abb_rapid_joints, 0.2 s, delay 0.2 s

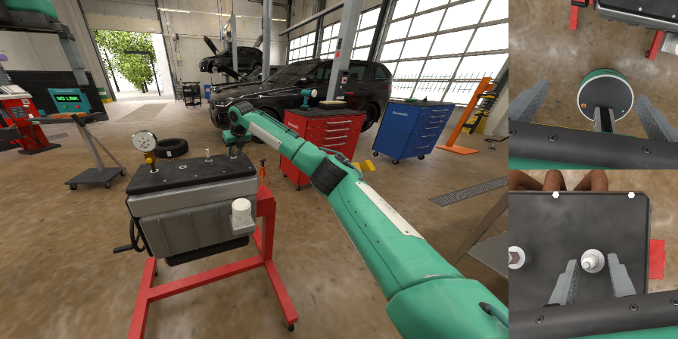R joints 92 19 -66 56 67 -87 21, 843 -168 41, 43 9 -90, 20 -98 0, 37. L joints 148 16 -135 50 144 -111 21, 614 236 336, 0 0 -100, 0 -100 0, 110. Torso joints 447. Camera 142 -29 336, 84 -28 -47, -32 -95 0
T_ROB_R: MoveAbsJ [92.3,19.4,-65.9,55.8,67.4,-87.5,21.2], vmax, fine, tool0;
T_ROB_R: g_MoveTo 36.5;
T_ROB_L: MoveAbsJ [148.0,16.2,-135.3,49.9,144.5,-111.1,21.2], vmax, fine, tool0;
T_ROB_L: g_MoveTo 110.0;
Set_torso [446.6];

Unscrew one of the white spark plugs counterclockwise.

T_ROB_R: MoveAbsJ [95.4,8.8,-70.7,44.2,54.4,-98.1,65.9], vmax, fine, tool0;
T_ROB_L: MoveAbsJ [147.9,16.1,-135.3,49.8,144.5,-111.2,21.2], vmax, fine, tool0;
